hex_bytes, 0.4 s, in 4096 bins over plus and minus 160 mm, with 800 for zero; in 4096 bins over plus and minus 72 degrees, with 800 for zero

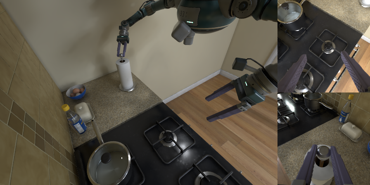R -167 396 846, -17 59 -79, -98 -1 21, 30. L 209 359 293, -55 81 20, 30 -3 95, 80. Camera 685, -7 67 74, 99 10 0

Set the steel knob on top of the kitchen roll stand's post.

81380780855282B9EEFEE800800800800800800000
